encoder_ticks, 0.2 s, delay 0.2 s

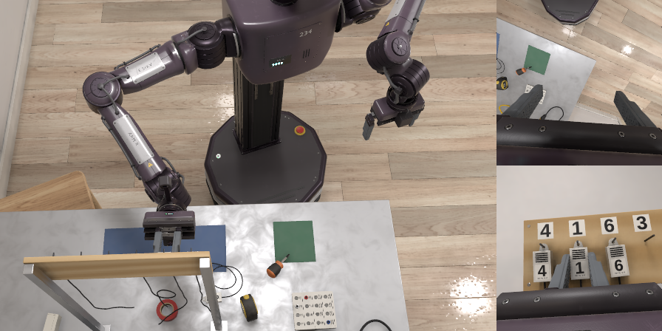R joints 94 83 -109 102 53 -29 -114, 623 -487 552, 82 -27 51, -31 -95 0, 26. L joints 156 16 -133 93 -74 61 151, 467 123 474, 0 0 -100, 0 100 0, 110. Torso joints 700. Base. Camera 1036 -452 1713, -42 15 -89, 34 94 0
3113,2991,809,3210,2651,1715,753,26,3822,2228,538,3102,1207,2739,3761,110,700,0,0,2048

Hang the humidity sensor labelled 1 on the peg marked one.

3113,2990,809,3210,2651,1714,753,45,3821,2228,538,3102,1207,2739,3761,110,700,0,0,2048
